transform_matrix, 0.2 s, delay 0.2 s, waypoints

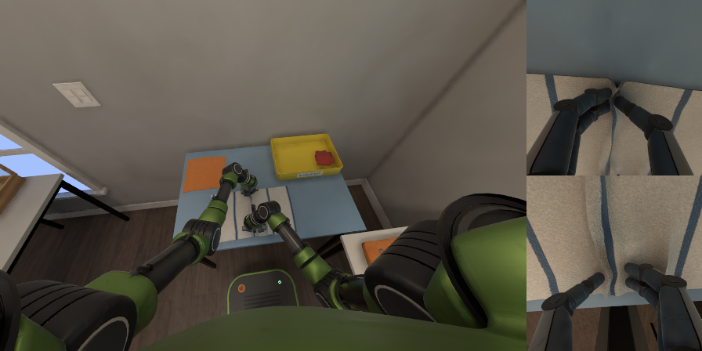R 377 -4 798, 0 -1 -100, 1 -100 1, 27, tips 0 -22 145, 12 22 146, -12 22 146. L 591 0 800, 0 1 -100, 0 -100 -1, 2, tips 0 8 145, 12 -11 146, -12 -11 147. Base. Head -8 56. Camera 103 -10 1698, 55 -8 -83, -14 -99 0
right matrix: 1.000 0.009 -0.001 0.377 0.008 -1.000 -0.010 -0.004 -0.001 0.010 -1.000 0.798; gripper: 0.027; thumb: 0.000 -0.022 0.145; index: 0.012 0.022 0.146; middle: -0.012 0.022 0.146
left matrix: 1.000 -0.001 0.003 0.591 -0.001 -1.000 0.012 0.000 0.003 -0.012 -1.000 0.800; gripper: 0.002; thumb: 0.000 0.008 0.145; index: 0.012 -0.011 0.146; middle: -0.012 -0.011 0.147
base: 0.000 0.000 0.000
head: -0.138 0.978

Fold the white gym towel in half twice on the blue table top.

right matrix: 1.000 0.009 -0.002 0.377 0.009 -1.000 -0.012 -0.005 -0.002 0.012 -1.000 0.796; gripper: 0.024; thumb: 0.000 -0.016 0.143; index: 0.012 0.020 0.145; middle: -0.012 0.020 0.145
left matrix: 1.000 0.008 -0.001 0.590 0.008 -1.000 0.010 0.000 0.000 -0.010 -1.000 0.797; gripper: 0.000; thumb: 0.000 -0.005 0.139; index: 0.012 -0.001 0.142; middle: -0.012 0.001 0.142
base: -0.001 0.000 0.000
head: -0.150 0.972
